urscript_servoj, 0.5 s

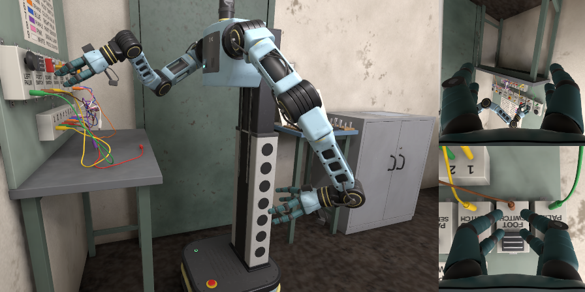R joints 54 -8 -55 83 -10 -87 -33, 614 71 1111, 86 -2 -51, 3 100 0, 25, tips 18 -21 131, 19 21 131, -19 21 131, -19 -21 131. L joints -13 50 -118 43 67 98 -97, 3 366 724, 64 -67 -39, 68 72 -12, 112, tips 19 66 131, 19 -66 131, -19 -66 131, -19 66 131. Torso joints 761. Base. Camera 467 991 1101, -36 -90 -24, -93 37 2
servoj([0.9342, -0.1334, -0.9575, 1.4534, -0.1775, -1.5194, -0.5840]) # right
rq_move(197) # right
set_thumb([0.018, -0.021, 0.131]) # right
set_index([0.019, 0.021, 0.131]) # right
set_middle([-0.019, 0.021, 0.131]) # right
set_ring([-0.019, -0.021, 0.131]) # right
servoj([-0.2355, 0.8751, -2.0582, 0.7464, 1.1629, 1.7025, -1.6984]) # left
rq_move(0) # left
set_thumb([0.019, 0.066, 0.131]) # left
set_index([0.019, -0.066, 0.131]) # left
set_middle([-0.019, -0.066, 0.131]) # left
set_ring([-0.019, 0.066, 0.131]) # left
set_torso([0.761])
set_base([0.000, 0.000, 0.0000])

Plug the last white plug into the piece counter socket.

servoj([0.9847, -0.2133, -0.8423, 1.5169, -0.0248, -1.8068, -0.6937]) # right
set_ring([-0.019, -0.020, 0.131]) # right
servoj([-0.2342, 0.8769, -2.0585, 0.7497, 1.1625, 1.7010, -1.6996]) # left
set_base([0.000, 0.000, -0.0002])
